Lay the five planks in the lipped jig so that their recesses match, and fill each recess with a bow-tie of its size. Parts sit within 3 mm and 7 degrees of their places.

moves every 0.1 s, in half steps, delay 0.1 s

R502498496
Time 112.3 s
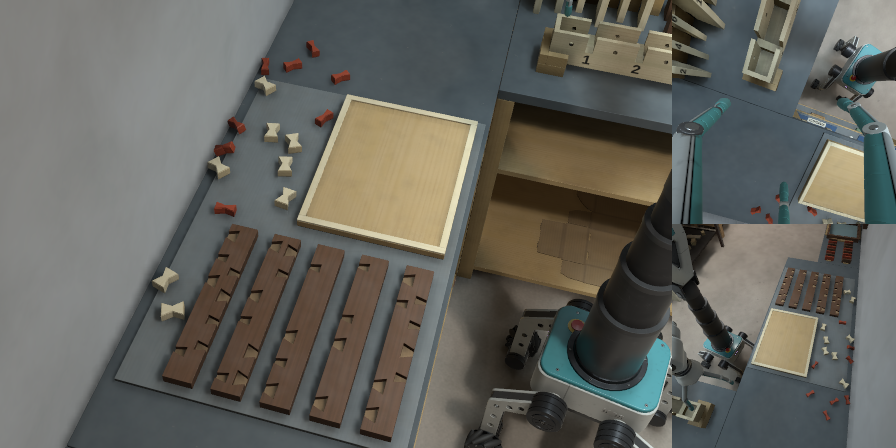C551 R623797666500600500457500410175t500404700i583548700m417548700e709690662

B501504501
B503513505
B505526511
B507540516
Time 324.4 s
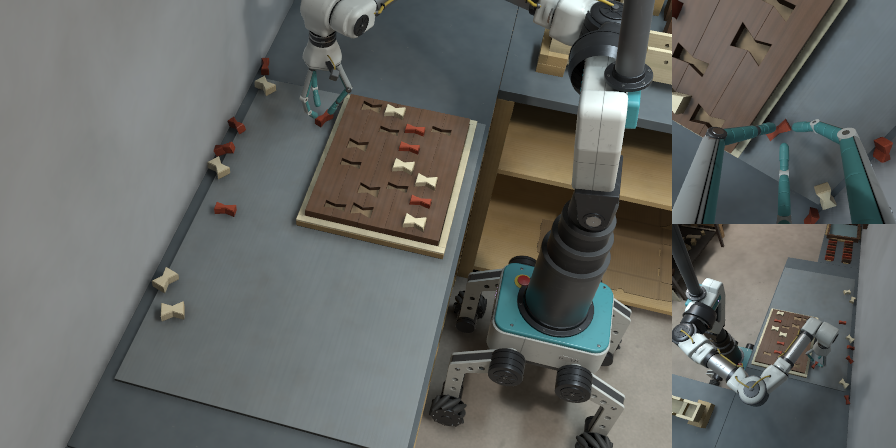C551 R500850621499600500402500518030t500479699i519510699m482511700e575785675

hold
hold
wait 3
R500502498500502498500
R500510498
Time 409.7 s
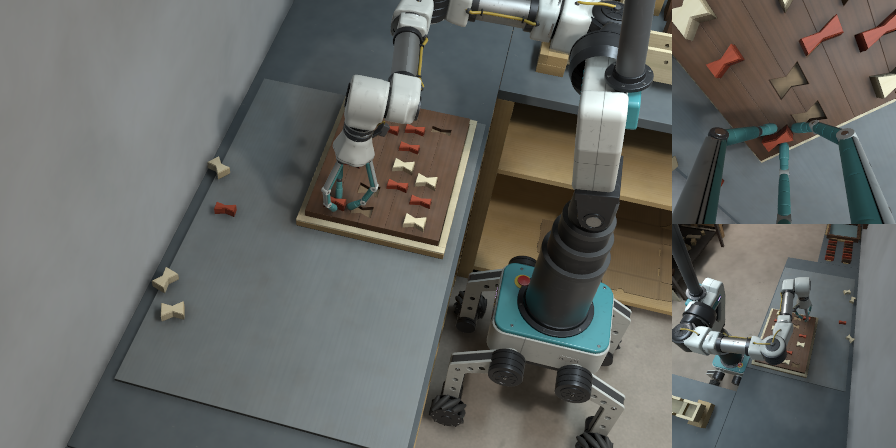C551 R512849549487599496523499403026t500481699i517510699m483510700e557780636

R500472498500506500500i500499500
R494470502500528492500i498499500
R486476508500562482500e495484474
R480488510500580478500e495490470
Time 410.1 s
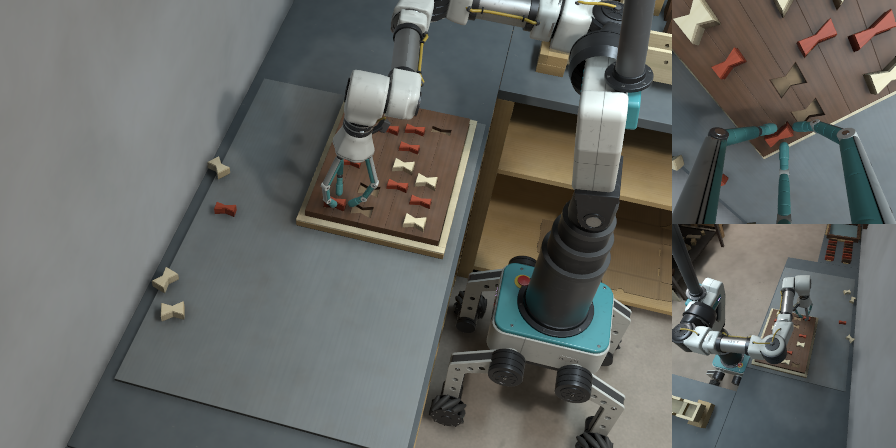C551 R511846549488599497518499402027t500481699i519510700m483510700e557778635

R482498508502572480500
R490508504502548488500
R498520502
R500534500
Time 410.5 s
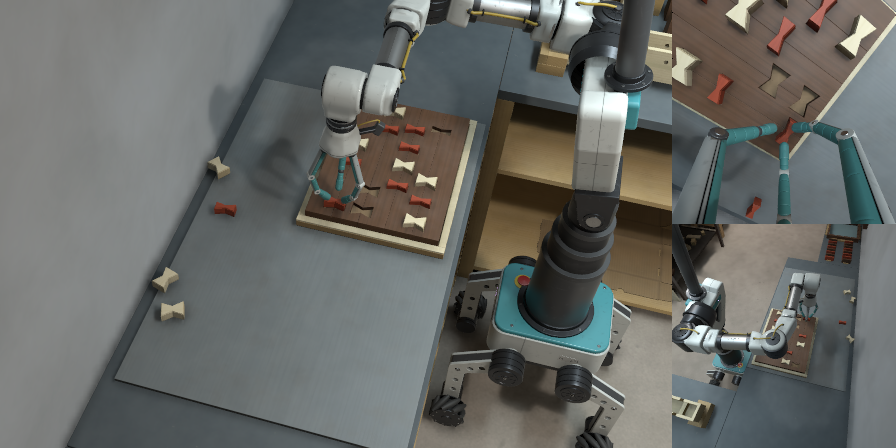C551 R509845551499600500477499403026t500481699i517510700m483510700e556777630

R500548500i499500500
R500556500
R500546500502500498500
R502546502
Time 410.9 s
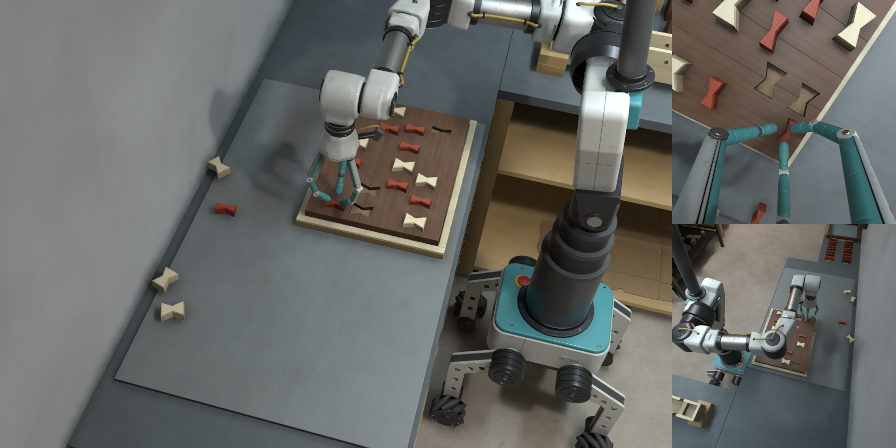C551 R509848551498600499473498404022t500481699i515507696m485508697e556779630

Ri502503504m497503504
Ri503505505m496503505
Ri504506506m494504506
Ri506507507m493505507
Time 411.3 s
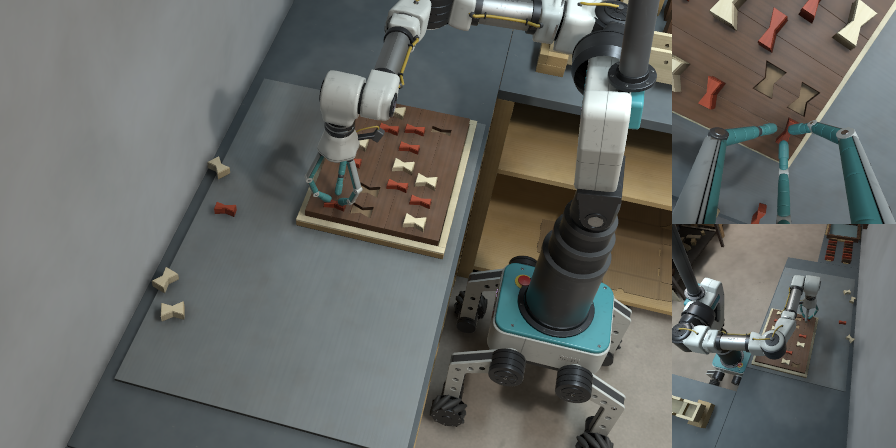C551 R508848551498600498472498404019t500481699i513506695m487507696e556780630

Ri507507508m492506508
Ri509508508m491507508
Ri510509508m489507507
R504546500i512509507m488508507
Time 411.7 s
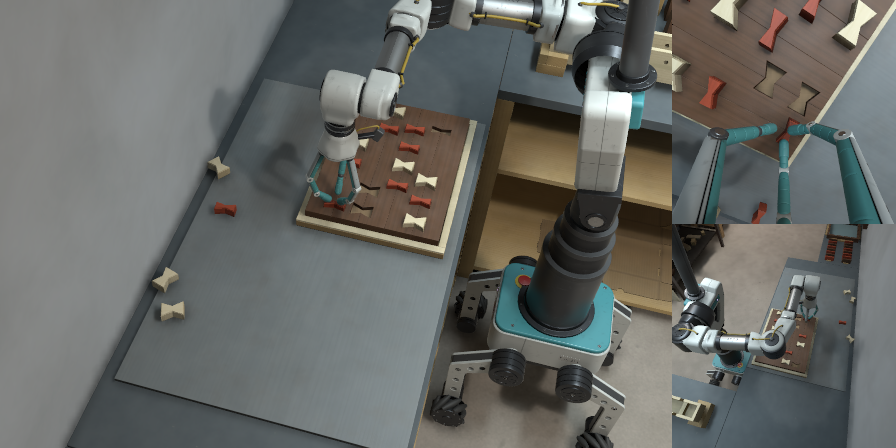C551 R508847551498600498472498404018t500481699i511506697m488507697e556780630

Ri513510507m487508507
Ri514510508m486509507
Ri516511508m485509507
R504546500t500498500i519513508m482511507
R504542500i520513508m481511507
R504534500i522514508m480512507
R504516498i524514507m479512507
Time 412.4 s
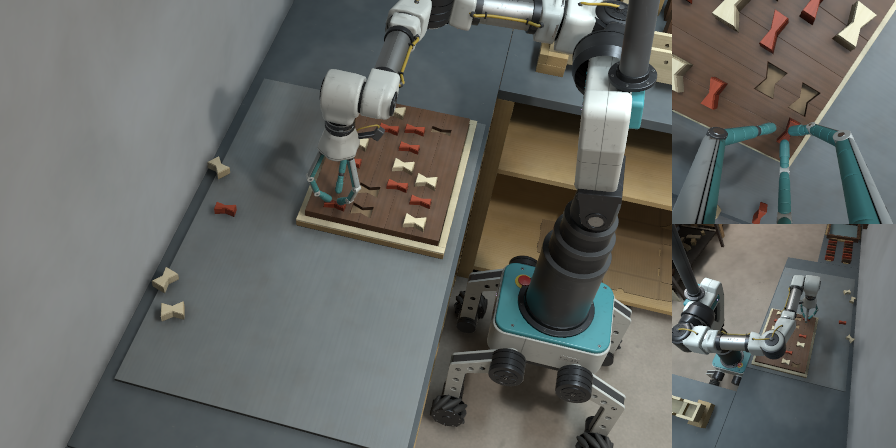C551 R509847551499600499472498404020t500479700i511508698m488509698e556779630

R504500498i525514507m477512507
R504482496i526513506m476511506
R504474496i521510504e502478498
R504468496i496496498m505496497
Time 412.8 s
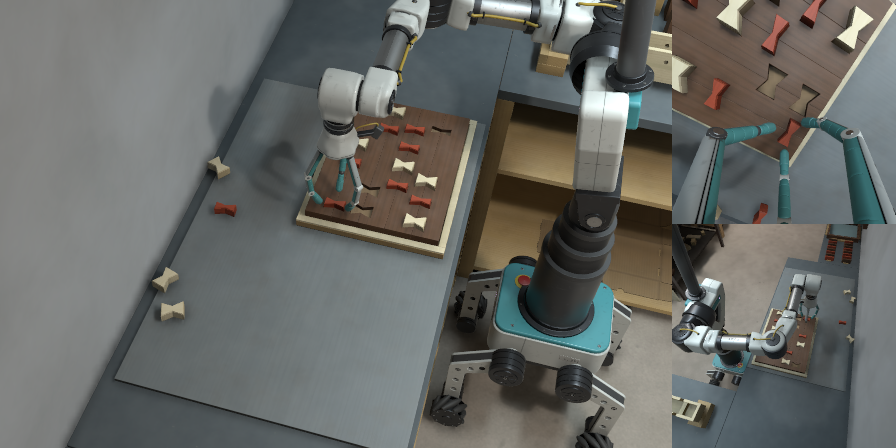C551 R509845551500600500472500404056t500479700i536522705m465520705e556778630

R504474498i485490495m515491495
Ri484490495m514492495
Ri491495497m508496498
Ri496498499
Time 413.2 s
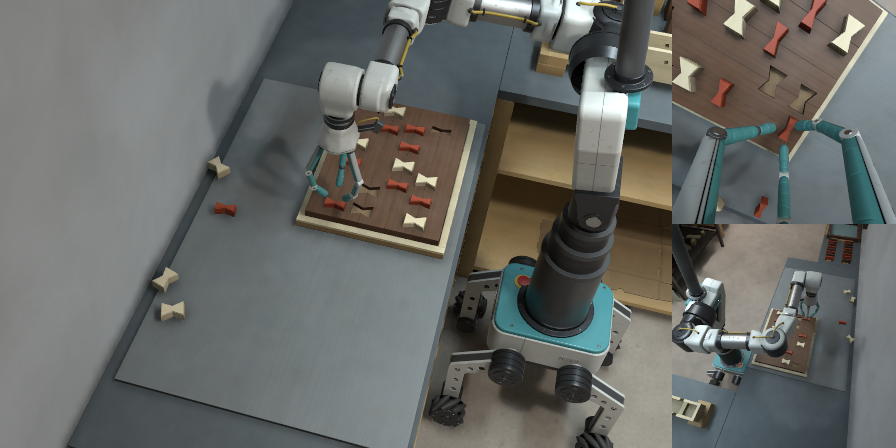C551 R509842551500600500473500404033t500479700i521512700m480512700e556775630

hold
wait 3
R502502496
hold
hold
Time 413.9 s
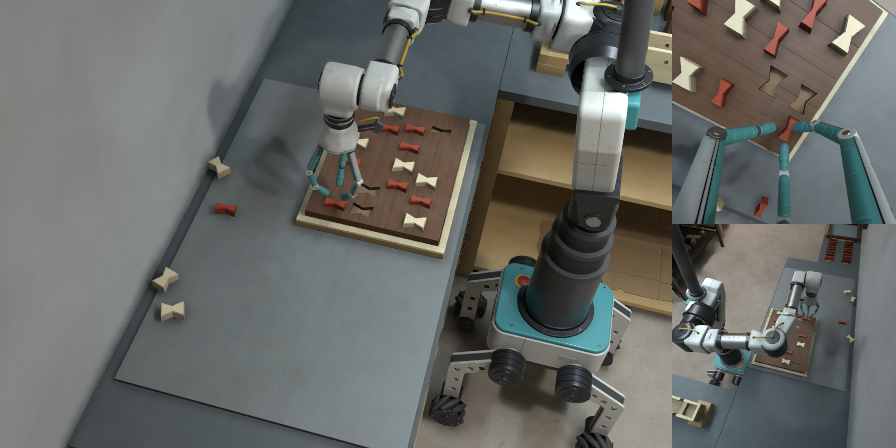C551 R509842551500600500473500404030t500479700i519511699m482511700e556775630

hold
hold
B500504500
B500511500
B500521500
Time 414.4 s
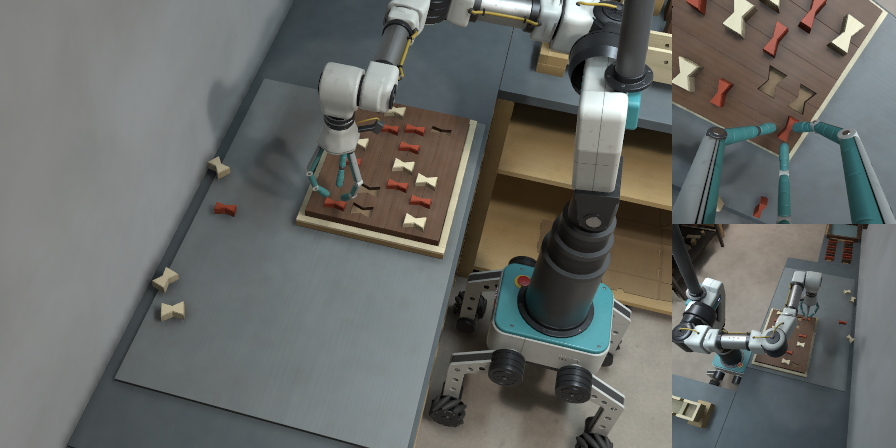C551 R509842551500600500473500404030t500479700i519511699m482511700e556775629

B500531500
B500541500
B500549500
B501555500
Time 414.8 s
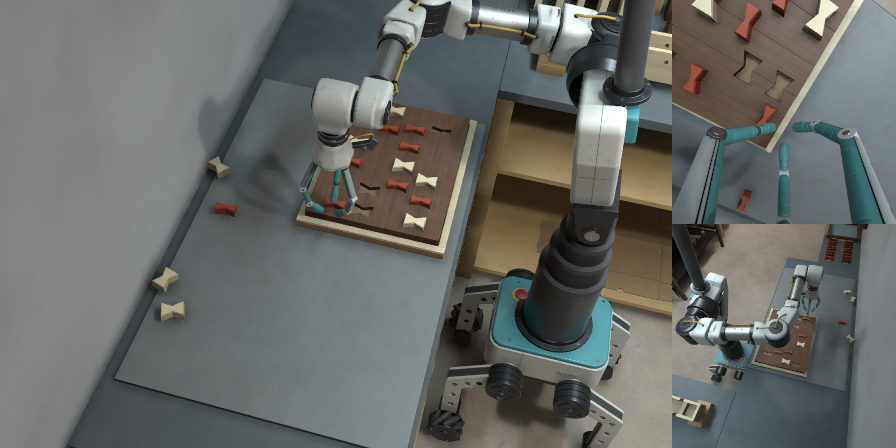C551 R505842537500600500473500404030t500479700i519511699m482511700e553776617

B501560500
B500565500
B500569499
B500571499
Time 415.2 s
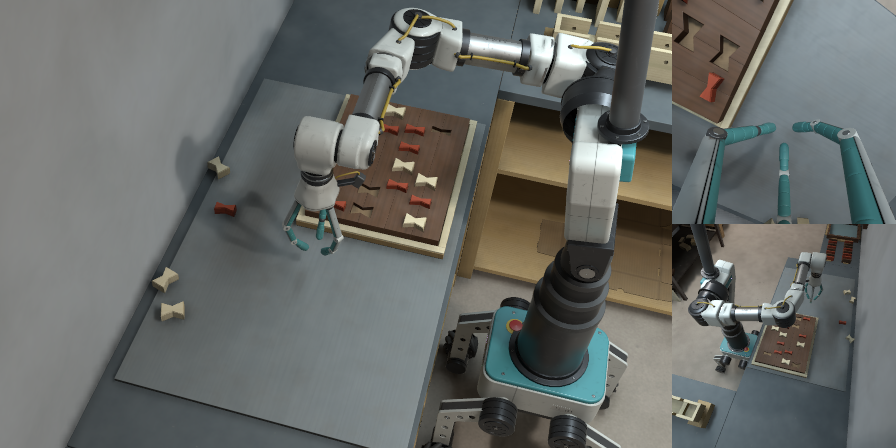C551 R498843512500600500473500404030t500479700i519511699m482511700e546776593

B501572500
B500572500
B501571500
B500568500
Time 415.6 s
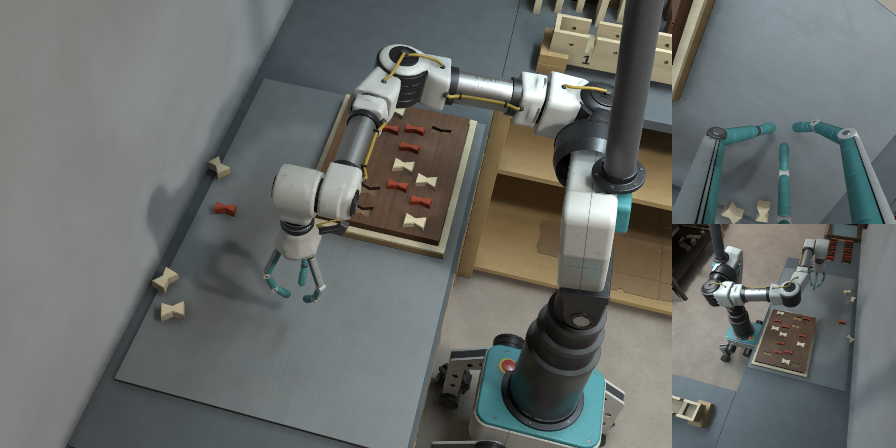C551 R490843483500600500473500404030t500479700i519511699m482511700e538775565

B500564500
B500558500
B501551500
B500543500
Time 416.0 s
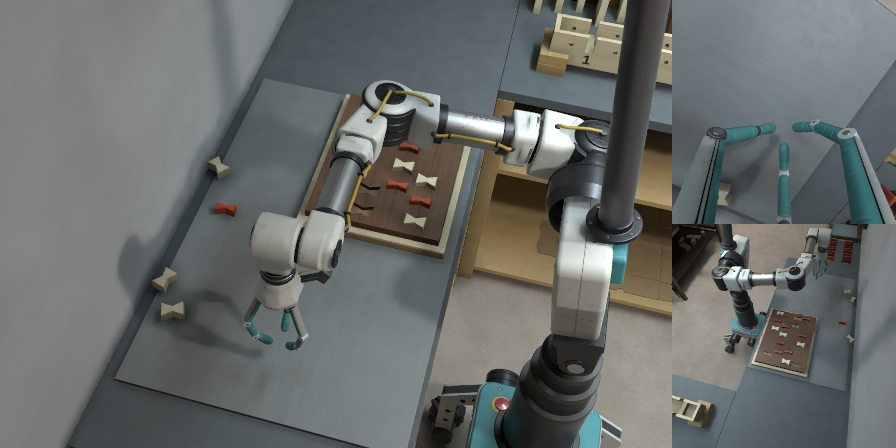C551 R482842458500600500473500404030t500479700i519511699m482511700e531775540

B500535500
B500526500
B500516500
hold
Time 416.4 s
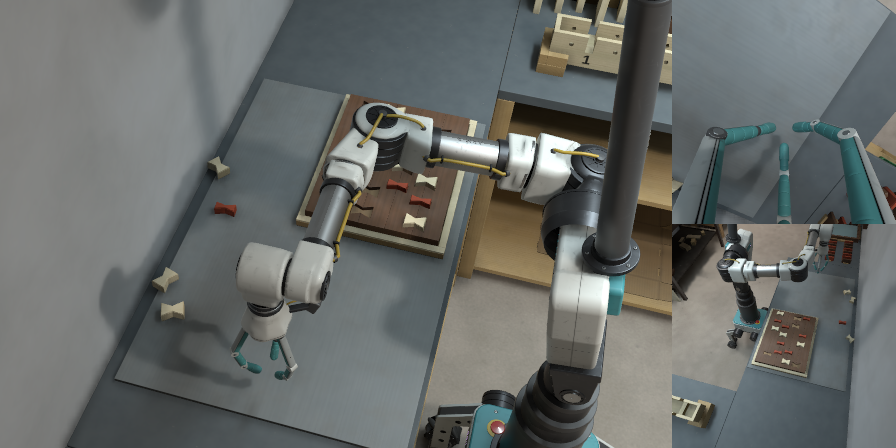C551 R478843444500600500473501404030t500479700i519511699m482511700e527775524

hold
hold
hold
hold
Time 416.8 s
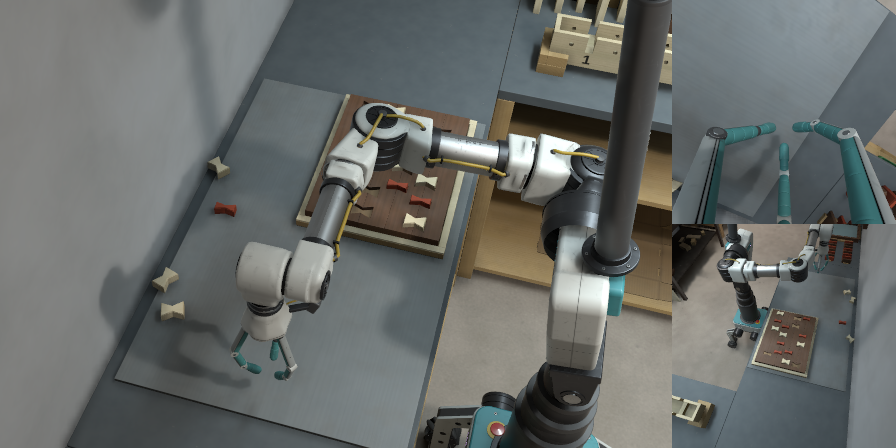C551 R479842446500600500473500404030t500479700i519511699m482511700e527775525

hold
R498498500500504500500t500497500i503501500m497501500 B500500500
R494498506500510502500
R482498514500524504500t500497500i502501500
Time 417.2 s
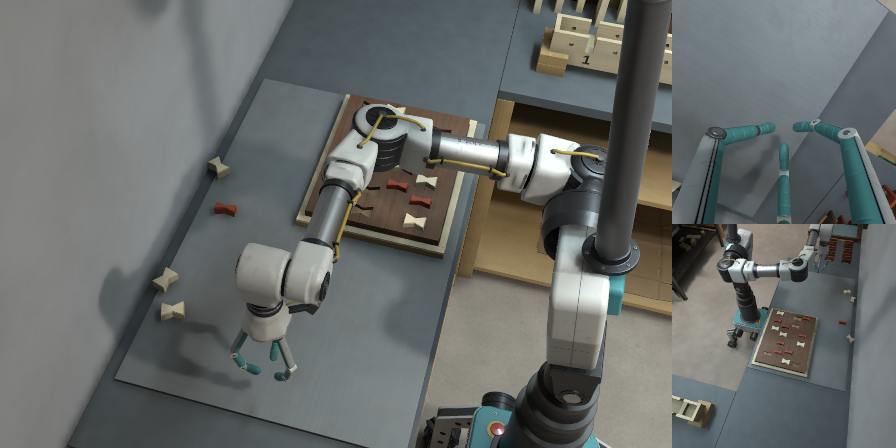C551 R479842445500600500472500404033t500477700i520511699m480511700e526776524

R470498525502540506500t500499500
R455498537502560508500
R445498547500574508500
R437498551498582510500e502496512
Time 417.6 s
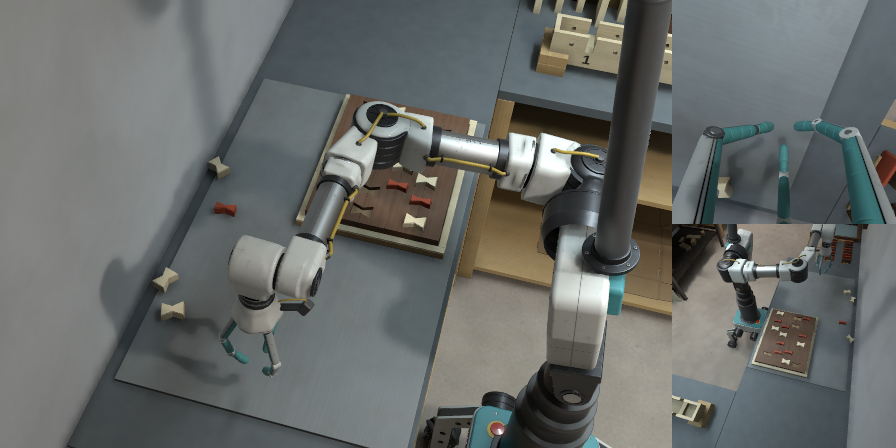C551 R473842450497600501448499415036t500476700i521512699m479512700e527775525

R435498553496586512500e502496512
R435498553496588514500e502496512
R435498553496588514500e502504510
R435498553494588514500e500504506
